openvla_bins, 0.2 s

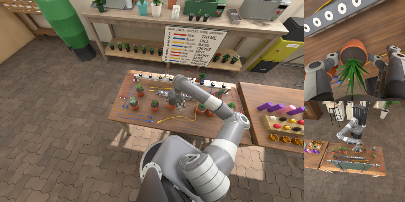R 180 17 882, 0 49 87, 81 51 -29, 71, tips 0 -50 176, 30 100 174, 0 44 174, -30 102 174. Base. Head 35 61. Camera 858, 0 -49 -87

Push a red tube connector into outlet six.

131 138 117 128 128 128 94 128 128 128 128 128 128 128 128 128 128 128 128 128 128 128 128 128
